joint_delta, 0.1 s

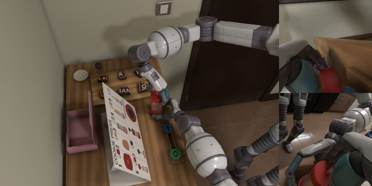R joints 70 53 -50 91 107 -98 -86, 624 -308 1012, 1 1 -100, -52 86 0, 70, tips 21 12 153, 30 103 154, 5 103 154. L joints 73 17 -91 98 25 -21 -36, 616 -304 887, 75 -43 -50, 50 87 0, 63, tips 22 -14 154, 29 -98 155, 5 -97 154. Torso joints 525. Base. Camera 845 412 2022, -11 -59 -80, -98 18 0

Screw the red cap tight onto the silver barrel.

R509489494491496469466492t500504500i500495500m500495500 L501499498500500497499485t501472496i500517498m500510498 B500500500
